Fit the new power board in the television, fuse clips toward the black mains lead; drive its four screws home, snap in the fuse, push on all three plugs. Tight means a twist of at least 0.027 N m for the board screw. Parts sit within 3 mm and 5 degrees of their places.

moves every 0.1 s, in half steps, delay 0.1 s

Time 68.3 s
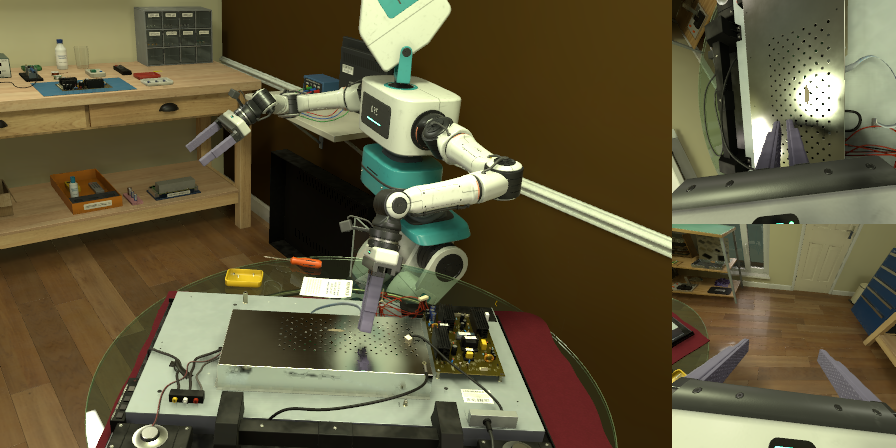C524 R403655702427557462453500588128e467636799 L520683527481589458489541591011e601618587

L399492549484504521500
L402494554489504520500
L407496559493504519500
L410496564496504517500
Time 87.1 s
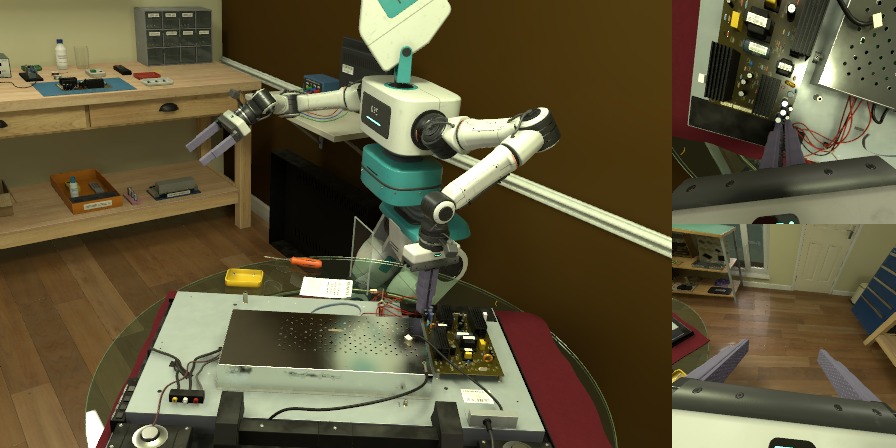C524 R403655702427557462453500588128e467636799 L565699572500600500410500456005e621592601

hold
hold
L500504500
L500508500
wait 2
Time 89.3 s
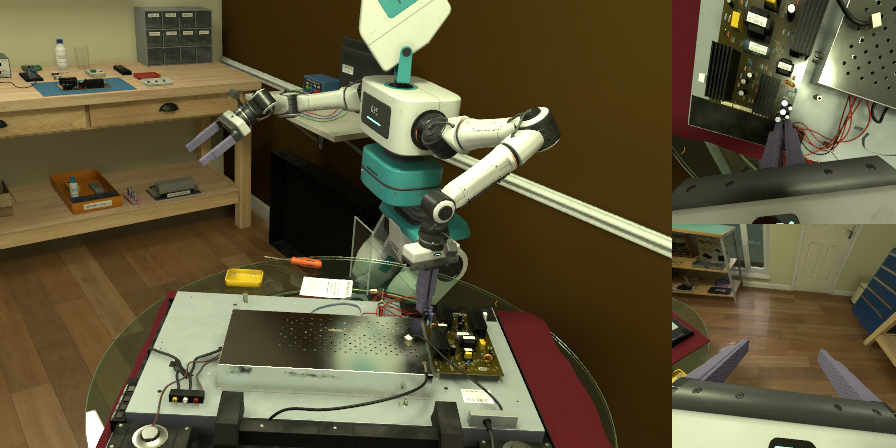C524 R403655702427557462453500588128e467636799 L564698572500600500410500456005e621591601

hold
hold
hold
hold
hold
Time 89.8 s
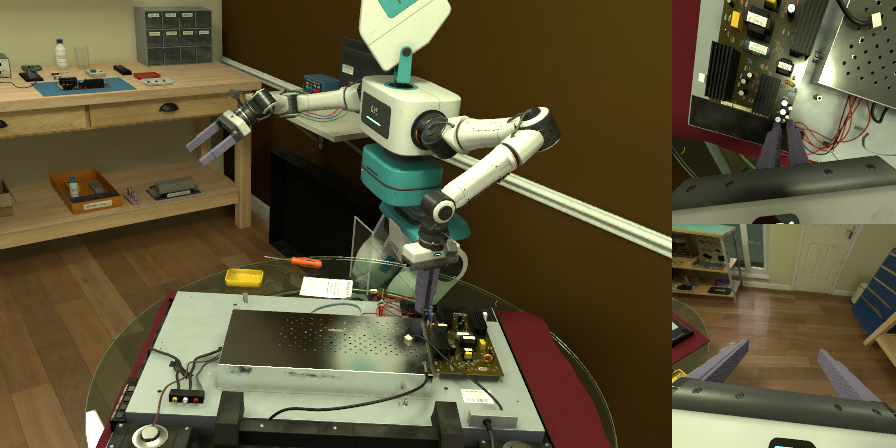C524 R403655702427557462453500588128e467636799 L564698572500600500410500456011e621591601

hold
L500478500
L498456500
L483446496491502502500
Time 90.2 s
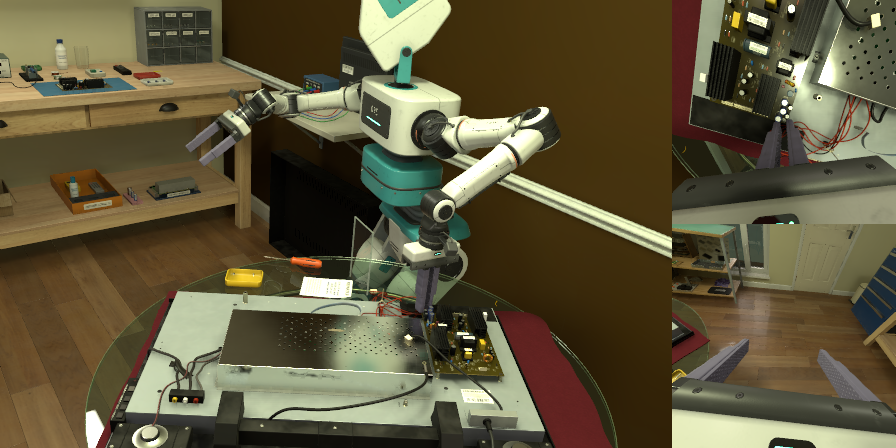C524 R403655702427557462453500588128e467636799 L564695572500600500410500456011e623590603

L465450493484504506500
L449466489475506508500
L433482487471508509500
L422490491468508511500
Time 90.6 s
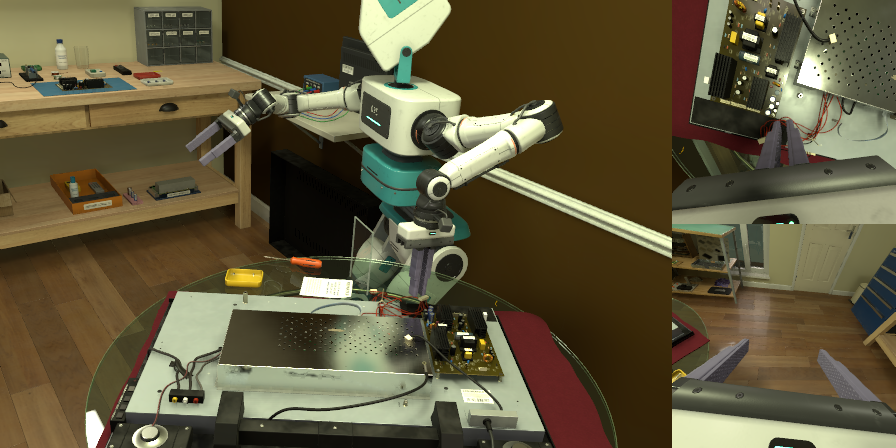C524 R403655702427557462453500588128e467636799 L556686570495599486409490460011e622588603

L419490494467508515500e483524477
L414488499468510519500
L408486504470512519500
L401488510474512520500
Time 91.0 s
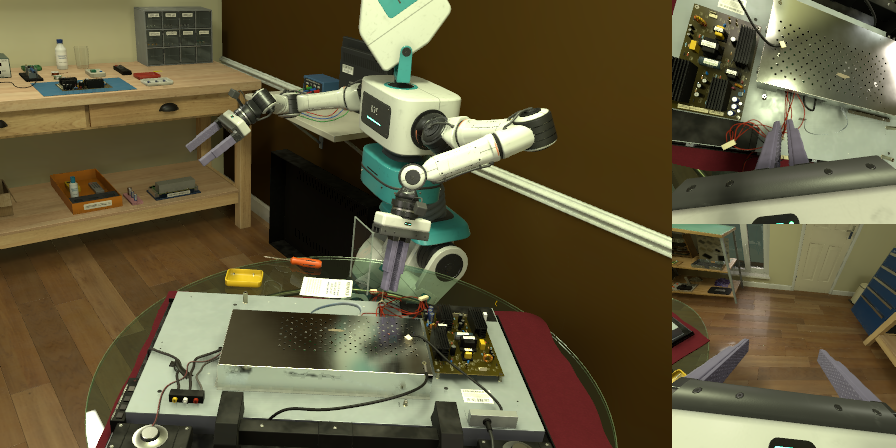C524 R403655702427557462453500588128e467636799 L537683570482591463409471471011e617594597

L395490517478512521500
L395492525483514520500
L397496534489514520500
L399498543496514517500
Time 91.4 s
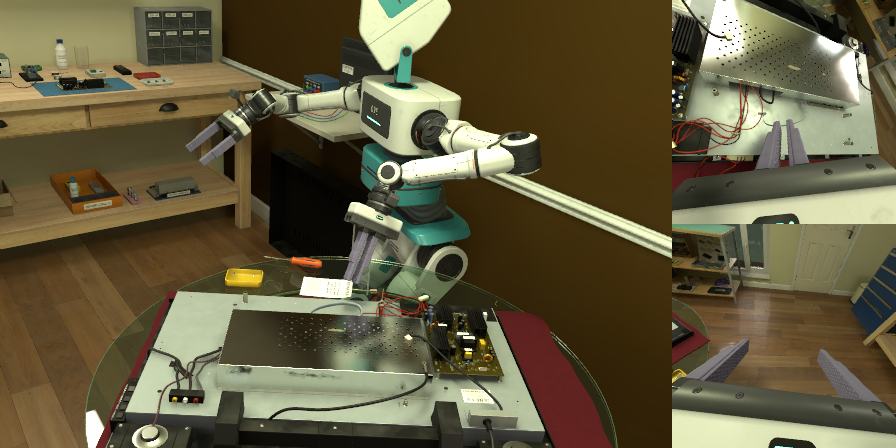C524 R403655702427557462453500588128e467636799 L514681575465581453412454486011e607610589

L402498548501514513500
L406500555506514508500
L411502560510514502500
L415502567513514497500
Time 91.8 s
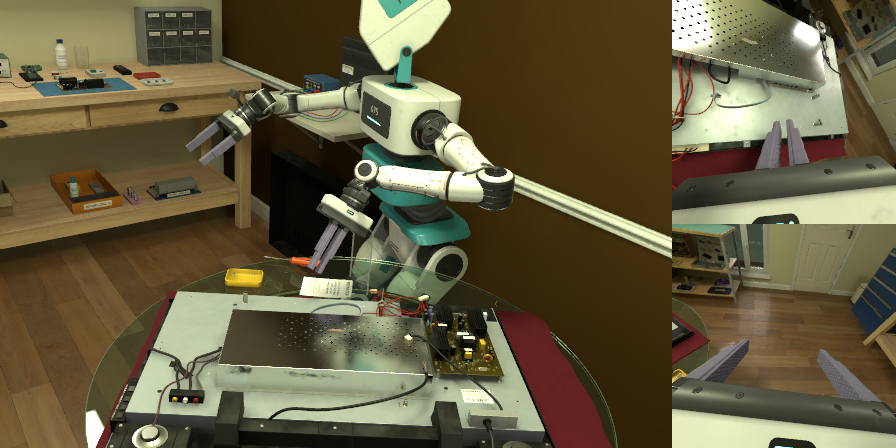C524 R403655702427557462453500588128e467636799 L493681586454579460415447493011e591630586

L418506570516514492500
L426512574517512488500
L431518580518512484500e389540524
L436524583520512478500
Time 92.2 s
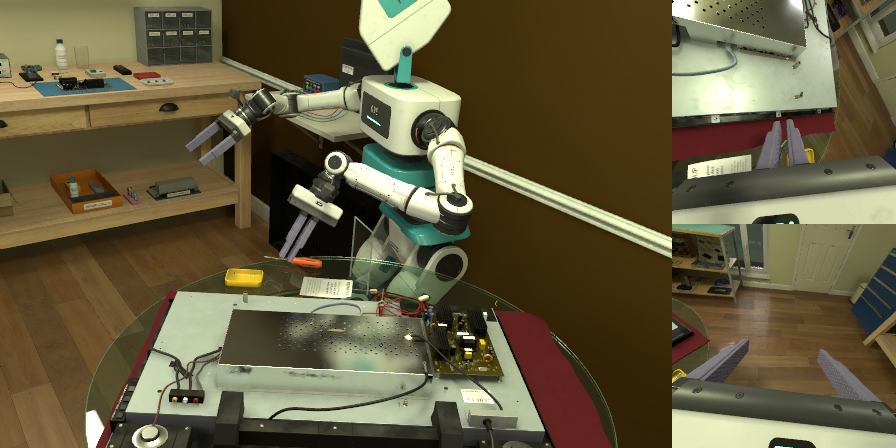C524 R403655702427557462453500588128e467636799 L476683602457587475411455496011e567644590

L444532585519512474500
L450542584517510473500
L457548582515508473500
L462556579514508470500
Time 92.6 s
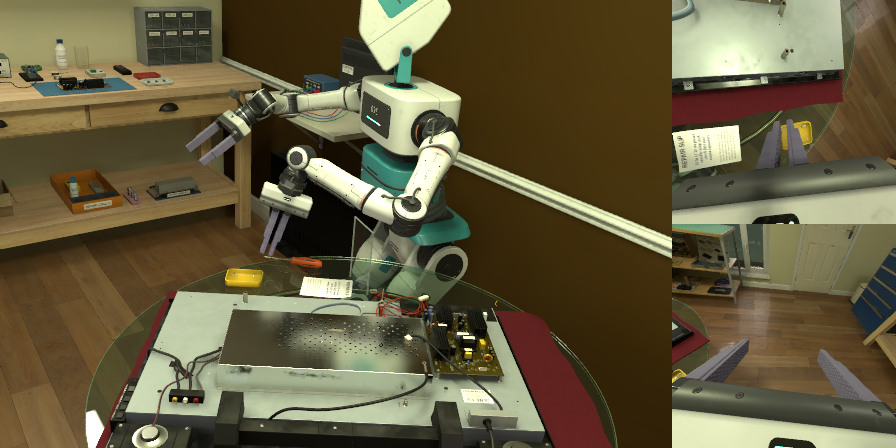C524 R403655702427557462453500588128e467636799 L463691621475596490403475498011e544648600

L467560576511508472500
L472562569509506473500
L477560558508506477500
L485550533503504488500
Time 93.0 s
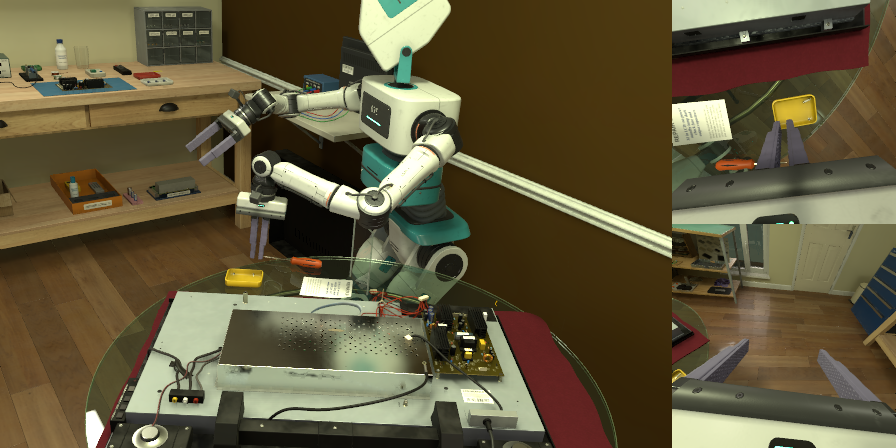C524 R403655702427557462453500588128e467636799 L457705637497600499400497503011e527650615

L495536511500500498500
L500520500
hold
hold
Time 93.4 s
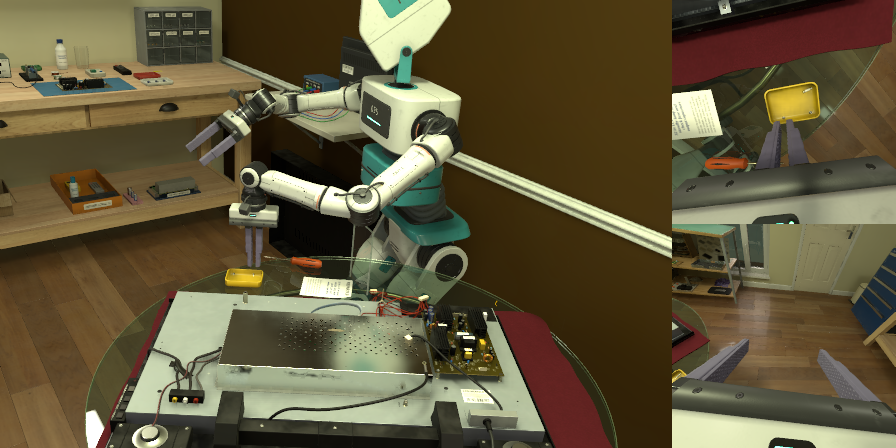C524 R403655702427557462453500588128e467636799 L456711640501600500400501503011e526652617

hold
hold
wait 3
L500504490
L500508482
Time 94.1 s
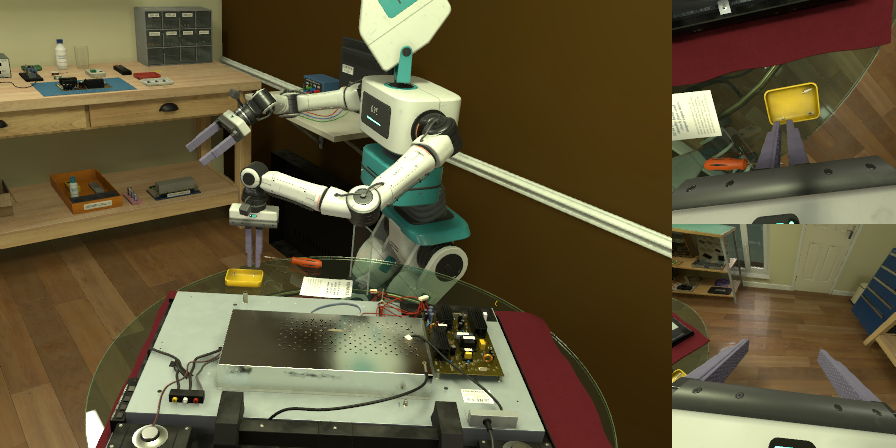C524 R403655702427557462453500588128e467636799 L455711640500600500400500503011e527652617

L499512481
L500514485
L500516492
L500518498
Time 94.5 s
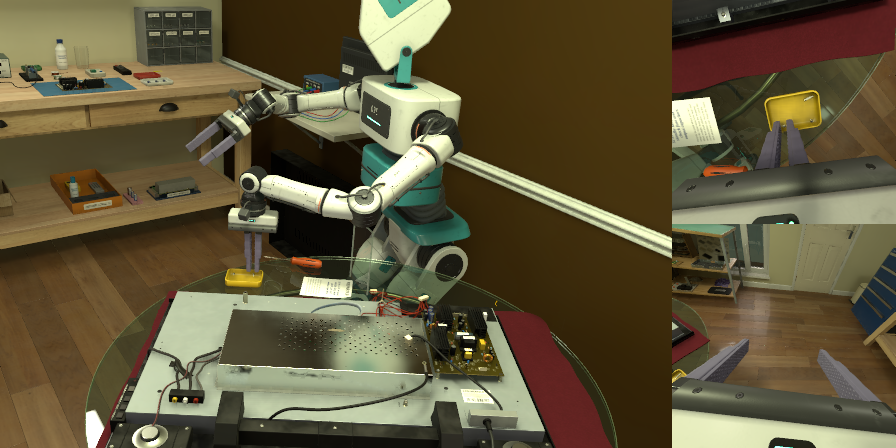C524 R403655702427557462453500588128e467636799 L455714636500600500400500503011e528652616

L500518502
L500514500
L500508500
L500502500
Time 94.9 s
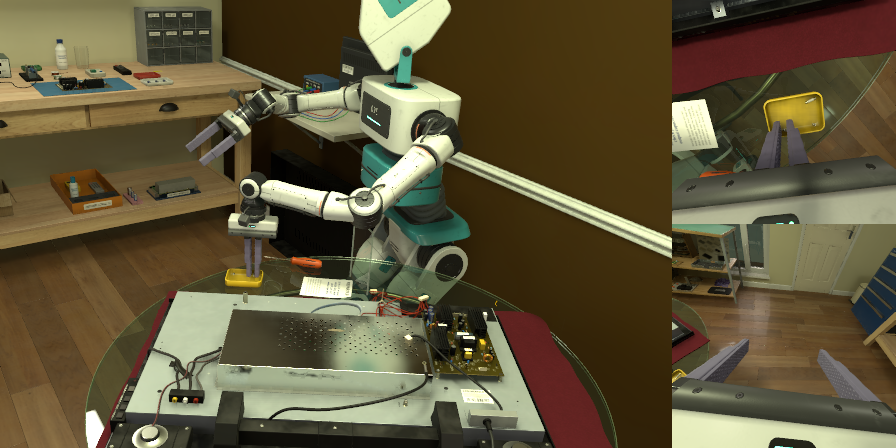C524 R403655702427557462453500588128e467636799 L455717636500600500400500503011e528653617

hold
hold
L500500500500500500489
hold
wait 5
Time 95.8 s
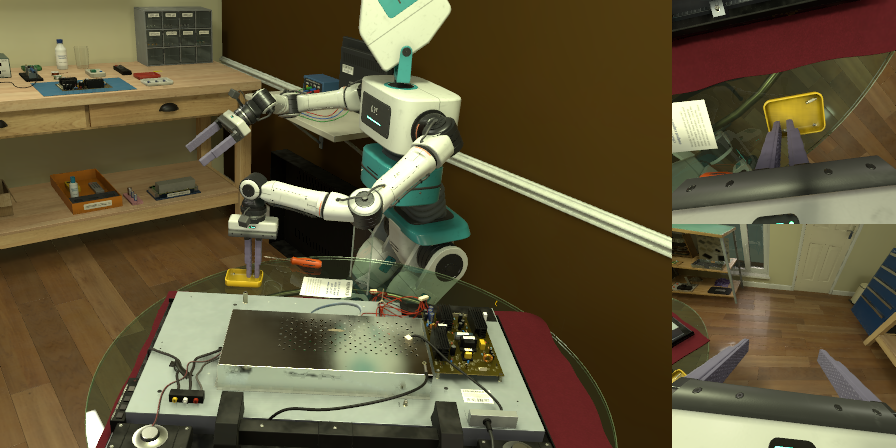C524 R403655702427557462453500588128e467636799 L455718636500600500400500503005e528653617

hold
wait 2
L500478500
L501454496500500502500
L502438476498500508500
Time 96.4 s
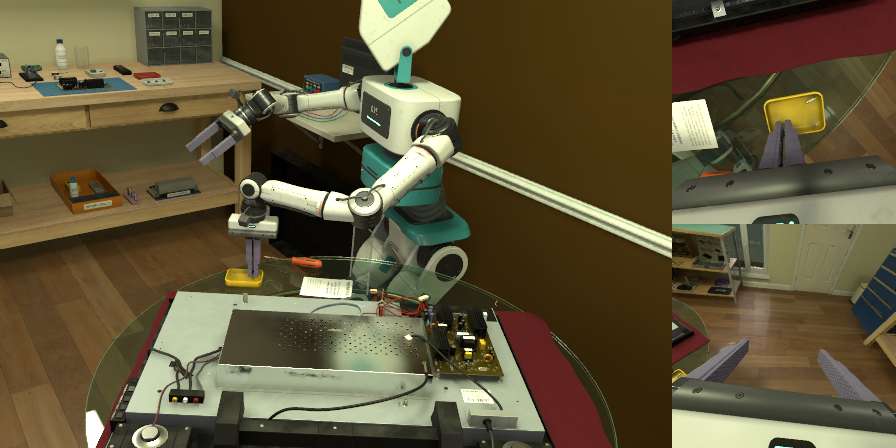C524 R403655702427557462453500588128e467636799 L455714636500600500400500503005e528652615

L506432452495498513500
L509430432493498519500
L510434420492498523500
L514440411490498524500
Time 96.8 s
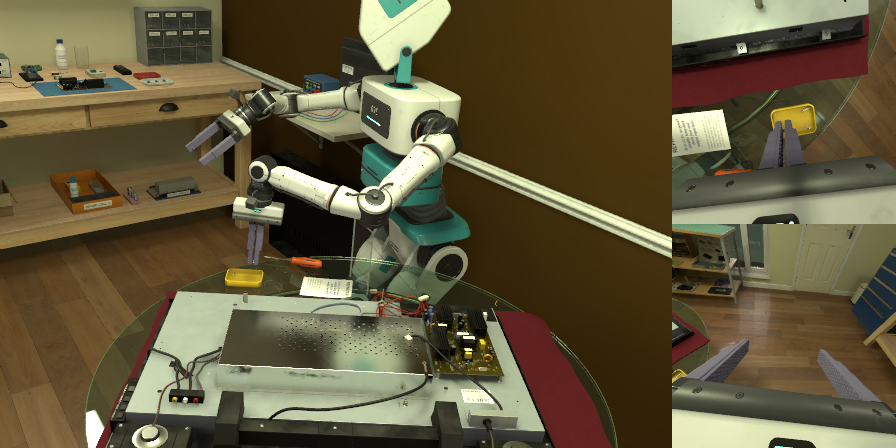C524 R403655702427557462453500588128e467636799 L457699624487599495401487503005e537647604

L517446405486498523500
L522456403484498523500
L529464400483496520500
L537470400481496520500
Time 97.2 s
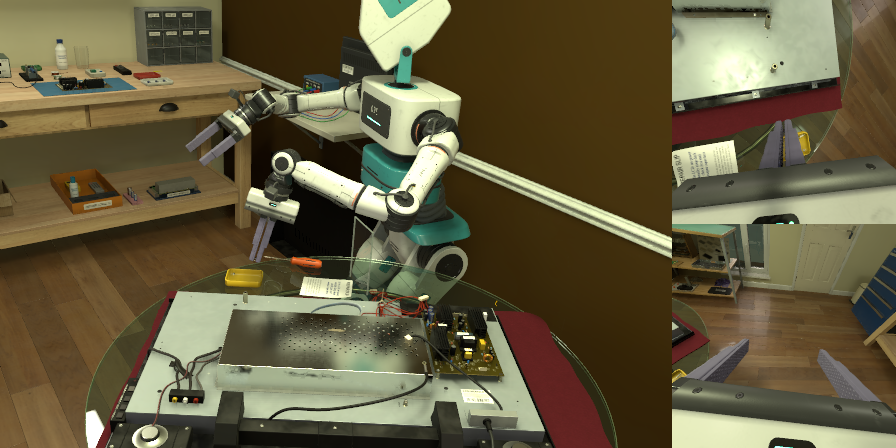C524 R403655702427557462453500588128e467636799 L461688603470594485405470503005e554643593

L541472401479496517500
L545478402480496514500
L551482403479494511500
L557488405480494507500
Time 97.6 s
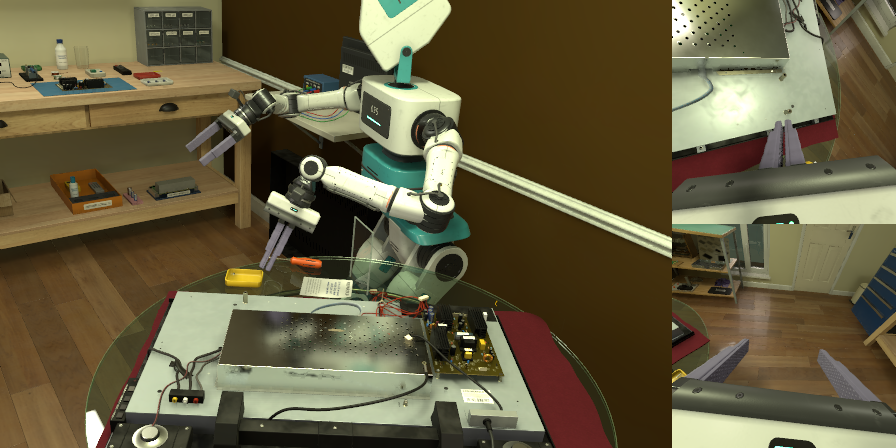C524 R403655702427557462453500588128e467636799 L470682581459586470409459506005e573638587

L562494408480494505500
L567498412483494502500
L571498415484494498500
L576498418487492495500
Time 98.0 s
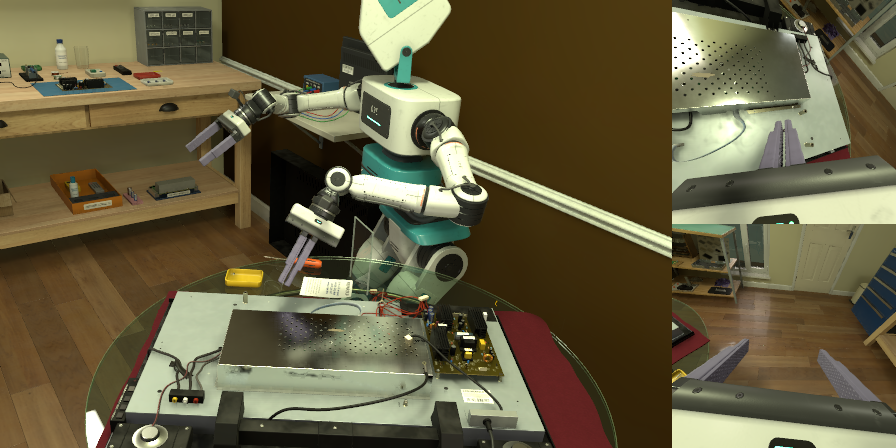C524 R403655702427557462453500588128e467636799 L484681561458579456410457508005e589630585

L579498423489492493500
L584500428492492492500
L587502431493492488500
L591500434498494485500
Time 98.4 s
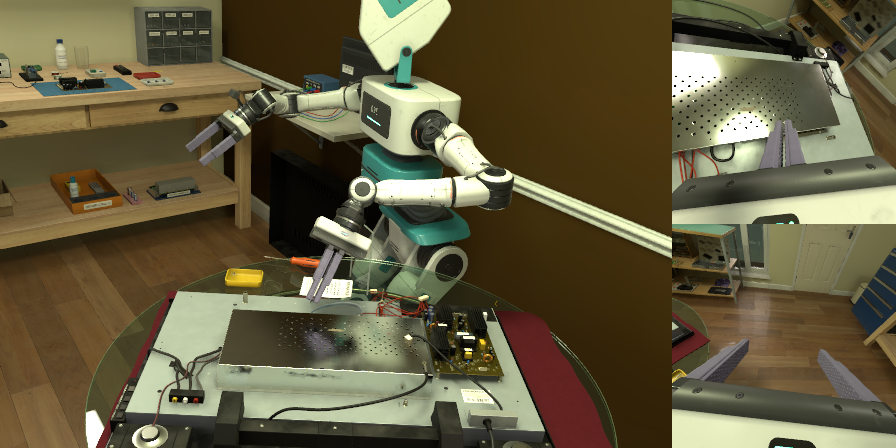C524 R403655702427557462453500588128e467636799 L502681544465577447408462506005e601619587

L594500439501494486500
L598502446504492484500
L599502451506492483500
L602504455510494484500
